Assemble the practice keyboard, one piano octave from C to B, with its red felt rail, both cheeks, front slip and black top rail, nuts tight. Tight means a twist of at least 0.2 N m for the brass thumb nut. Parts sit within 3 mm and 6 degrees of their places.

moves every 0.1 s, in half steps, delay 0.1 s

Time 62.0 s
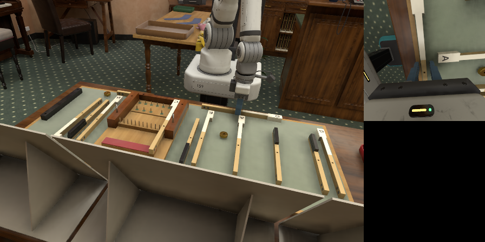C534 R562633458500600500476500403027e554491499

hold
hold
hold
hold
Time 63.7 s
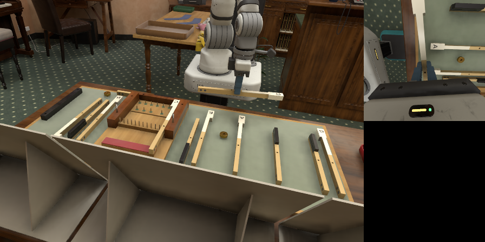C534 R555609455501600500491500400012e549484519

R397486452500438502500
R394496450500436502500
R392502449500434502500
R392502447500434502500
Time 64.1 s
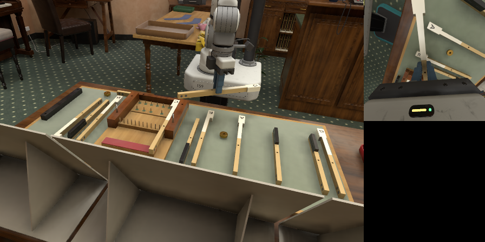C534 R534606445501600500533500406012e544485515

R392502449500434502500
R392500449498434502500
R390502449498434502500
R392502449500434502500
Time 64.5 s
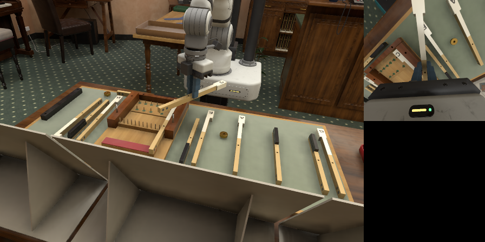C534 R513606435500600500571499430012e536488506

R396508450500436502500
R401516453500440502500
R424536466498454502500
R449554477500470502500
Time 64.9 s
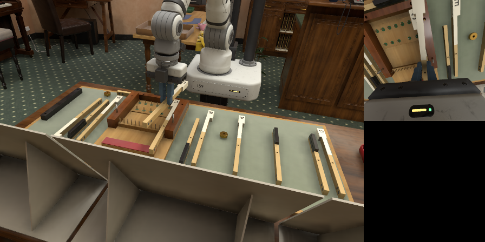C534 R492608426500600500594500466012e526494495

R477558489500484502500
R491550495
R498530500
hold
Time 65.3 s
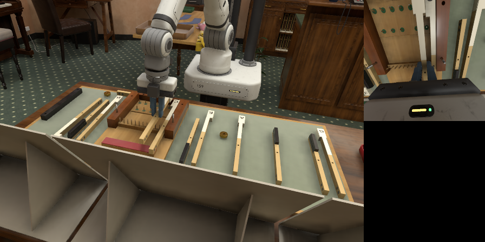C534 R487619424499600500597501476012e520500488

hold
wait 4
R502500500
R500504500
R500506500
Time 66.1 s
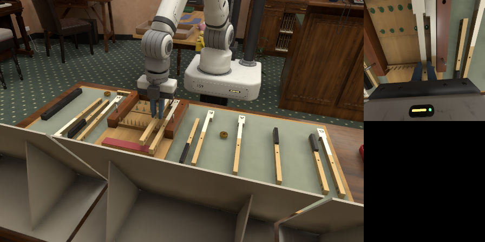C534 R487620424499600500597501476012e520500487

R500510502
R500510502
R500510500
R500510500
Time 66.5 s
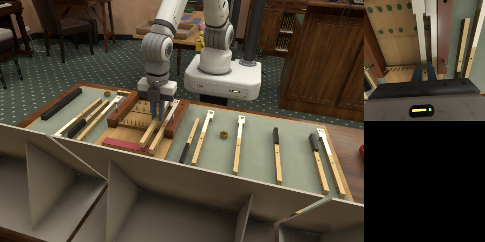C534 R487622424499600500597501476012e520501486

R500510500
R500510500
R500510500
R500512500
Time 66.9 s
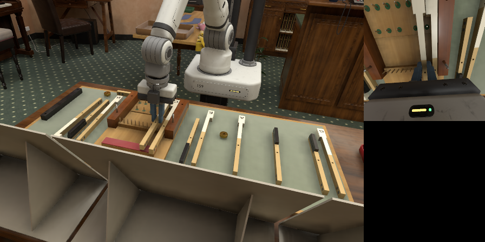C534 R487624424499600500597501476012e519502485

R500512500
R500508500
hold
hold
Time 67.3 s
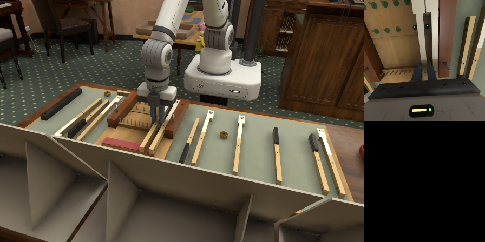C534 R487626424499600500597501476012e519503484

R500502500500500498515
R500502500500500498506
hold
hold
hold
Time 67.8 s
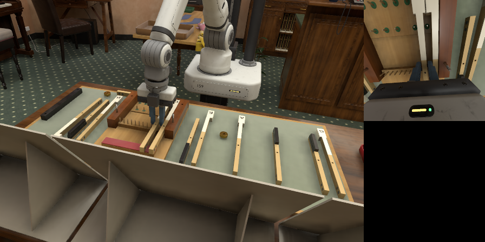C534 R487626424500600500597500476018e518503484

hold
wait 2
R502478500
R504456499500500500507
R519434492
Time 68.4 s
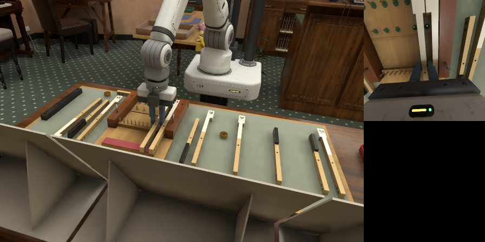C534 R487625424500600500597500476018e518503485

R536432485
R560446472
R580468460
R591486453
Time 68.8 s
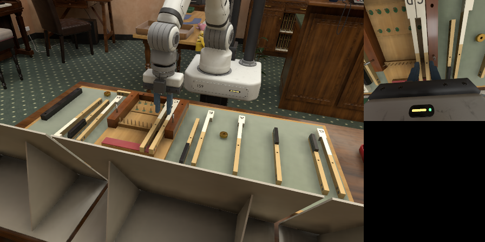C534 R494613421500600500597500476025e524498489

R593496452
R590510457
R582524460
R560542472
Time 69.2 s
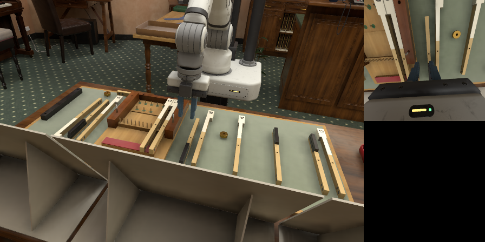C534 R510611412500600500597500476025e532499485

R539554481
R517554492
R506542497
R502524500
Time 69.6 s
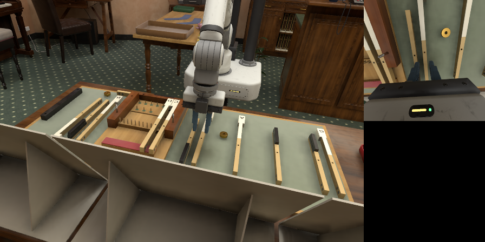C534 R522621407500600500597500476025e535503478

hold
hold
hold
hold
hold
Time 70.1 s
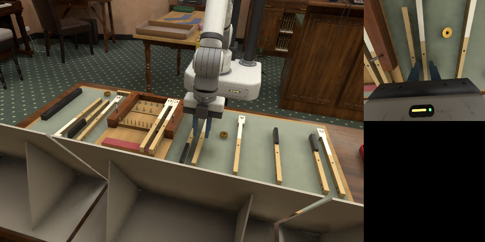C534 R522624407500600500597500476025e535505477

hold
R498512498
R501526496
R501534496
R501532496
R500526500
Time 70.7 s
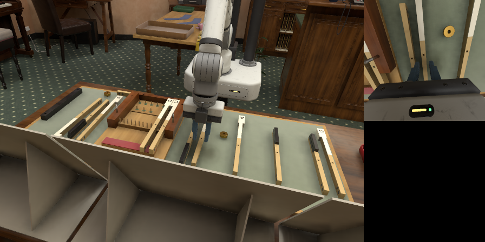C534 R522628406500600500597500476025e534507474

R500520500
R500512500
hold
R500500500
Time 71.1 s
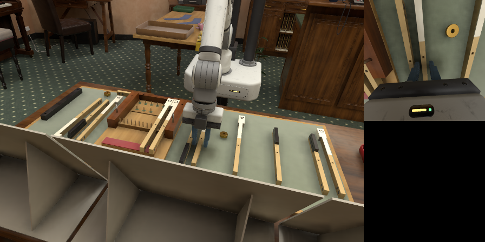C534 R522633406500600500597500476025e534509472

R500500502500500500475
hold
hold
R500498500
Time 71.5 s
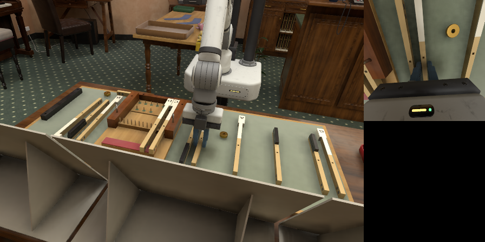C534 R522633406500600500597500476013e534509472

hold
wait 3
R500476500
R500450500
R498422500
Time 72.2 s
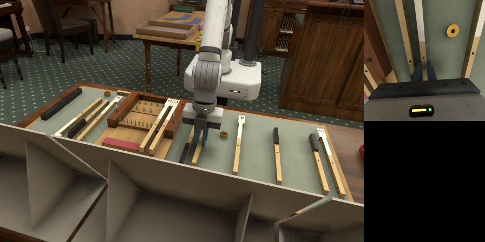C534 R522633406500600500597500476012e534508472

R492412503
R471410506
R448418511
R421440516
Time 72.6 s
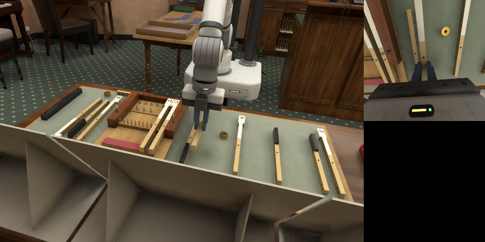C534 R520615407500600500597500476012e535501481

R403464519
R390486522
R388496524
R390506522
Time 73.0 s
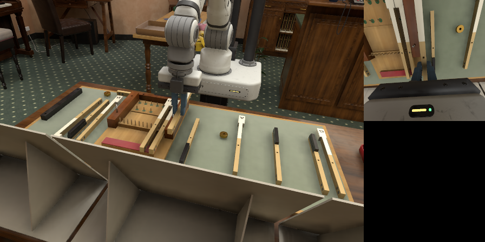C534 R502607410500600500597500476012e528499486

R396514521
R419536516500500502500
R448554511
R477558505
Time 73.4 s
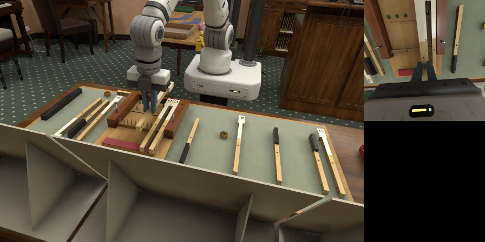C534 R483609414500600500597500476012e518503485

R492548503
R498526502
hold
hold
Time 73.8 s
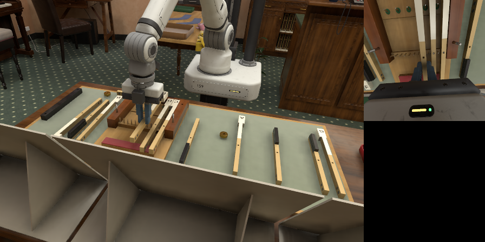C534 R478620415500600500597500476012e515506482

hold
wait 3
R500502500
R500504500
R500508500
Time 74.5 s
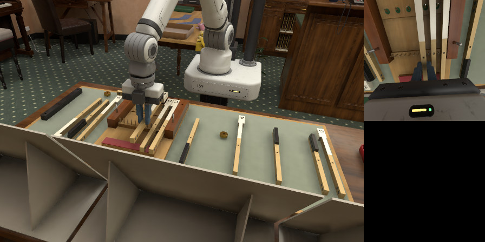C534 R478620415500600500597500476012e515506482

R500508500
R500508500
R500508500
R500510500
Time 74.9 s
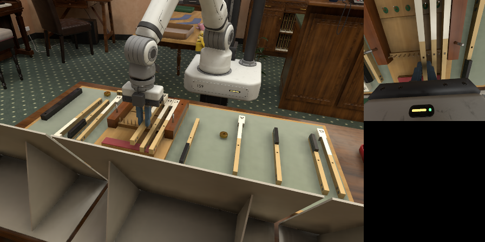C534 R478622415500600500597500476012e514507481

R500510500
R500508500
R502508500
R502510500
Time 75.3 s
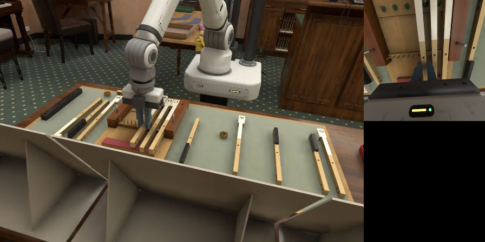C534 R478624415500600500597500476012e514508480

R502510500
R500510500
R500510500
R500508500
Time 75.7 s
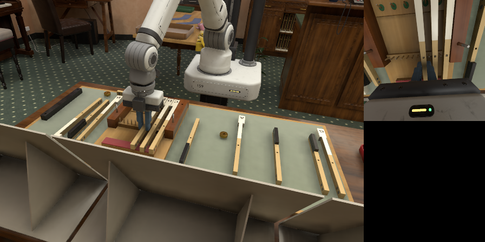C534 R478626415499600500597500476012e513509479

hold
hold
R502502500500500500515
R502502500500500500506
hold
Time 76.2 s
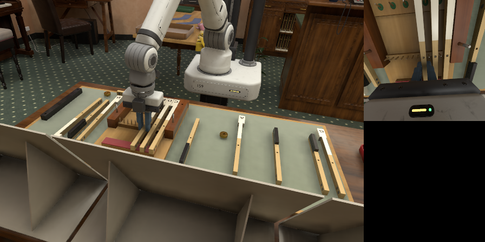C534 R478626415500600500597500476015e513509479

hold
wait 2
R498478502
R494454503500500500508
R478432513
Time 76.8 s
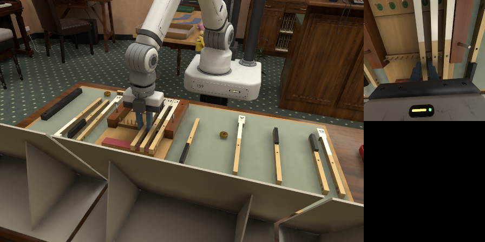C534 R478626415500600500597500476018e513509479

R460428525
R434446538500502498500
R417470550
R406492558500502500500
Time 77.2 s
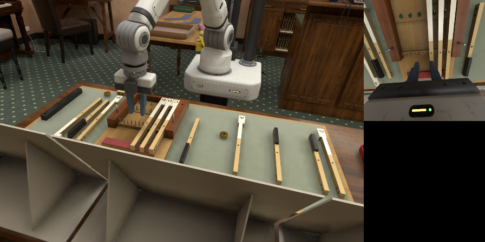C534 R472613418500600500597500476026e513504486

R402498558500502502500
R403500560
R404500558502502500500
R402500558500504500500
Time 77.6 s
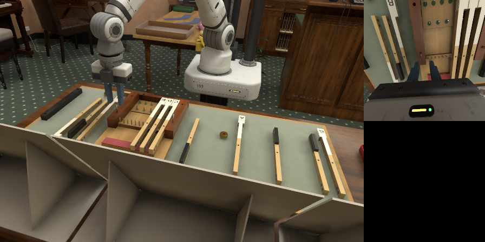C534 R454611429500600499597500474026e504505491

R404500558
R406508558500502500500
R412516553
R432538539502502500500
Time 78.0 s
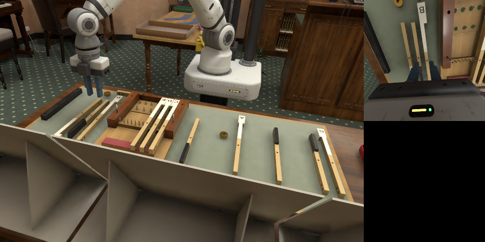C534 R432612443500600499596499472026e494508495

R454552526
R478556513
R491546507
R500528502
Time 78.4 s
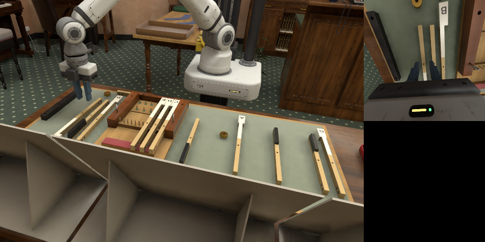C534 R421621449501600500596499472026e486515496

hold
hold
hold
hold
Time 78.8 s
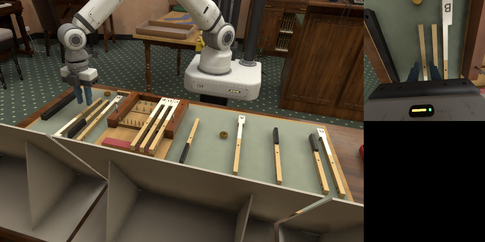C534 R421624449500600500596500472026e485516495

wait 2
R498516500
R498534498
R498542498
R500534500
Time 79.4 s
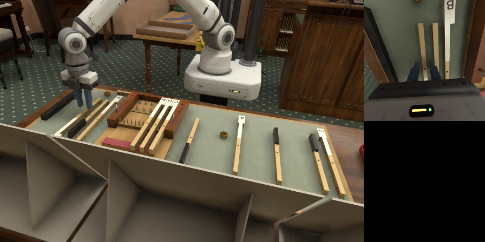C534 R421629449500600500596500472026e484518494

R502518500
hold
R500500500
R500500500500500500474
hold
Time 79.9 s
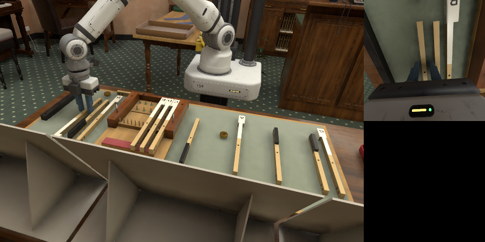C534 R421632449500600500596500472026e483520493

R500500500
hold
hold
hold
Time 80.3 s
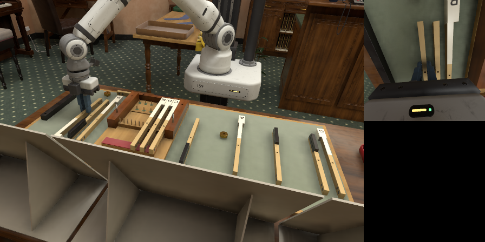C534 R421632449500600500596500472012e483520493

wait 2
R500476500
R500450500
R502422498500506502500
R508410497500514500500
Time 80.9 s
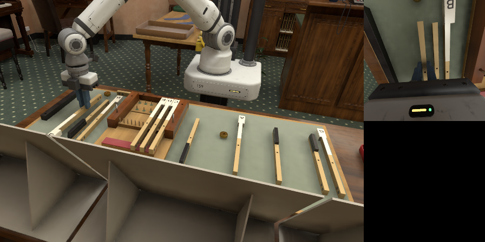C534 R421626449500600500596500471011e484518494

R520412488500532500500
R533426482500550500500
R540448475500564500500
R542466475498568500500
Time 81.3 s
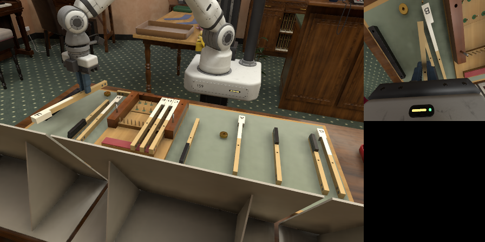C534 R425610446499600500585500448011e491510497

R542480475498568500500
R542488475500568500500
R542494473500570498500
R542498475498570498500
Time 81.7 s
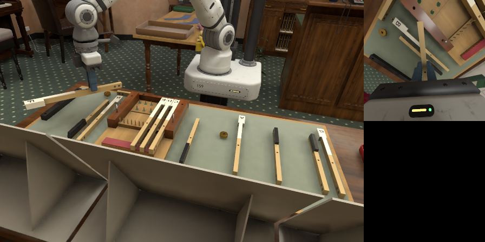C534 R434606441499600500551500414011e497506496

R542498475498568500500
R542498475500568500500
R542500475500568500500
R542500475498570498500
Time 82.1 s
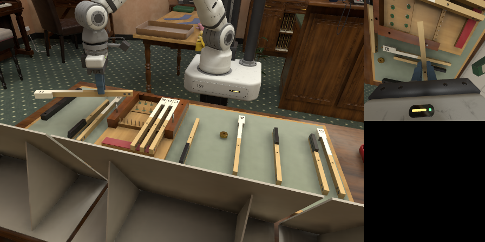C534 R442606436499600499505499400011e501504495

R542498475498570498500
R542498475498570498500
R542500475500568500500
R542500475500568500500
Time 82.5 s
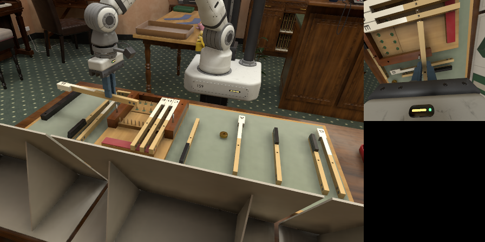C534 R451606431500600498458498409011e505503493

R544498475500568500500
R542498475498570498500
R542500475498570498500
R542500475498568498500
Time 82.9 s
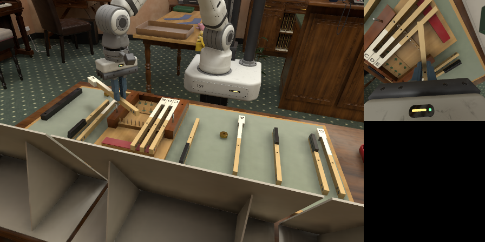C534 R459606426499600498421498439011e509502492

R542500475500568500500
R542502475500570500500
R542508475498570498500
R542516475498568498500
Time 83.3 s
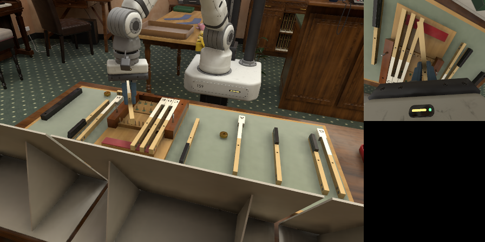C534 R468606420499600498401498483011e513502490

R535534478498560498500
R528550484500548500500
R517556490500528500500
R508546497500512500500
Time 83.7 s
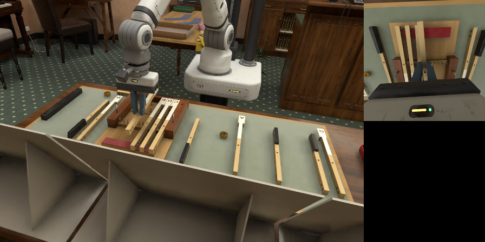C534 R474614416499600497402499522011e515503486

R502526500
hold
hold
hold
hold
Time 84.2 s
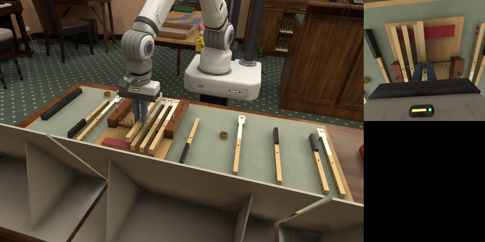C534 R475619416499600497403500524011e514505483

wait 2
R500500502500502500500
R497502504
R497502504
R500502502
R500504500
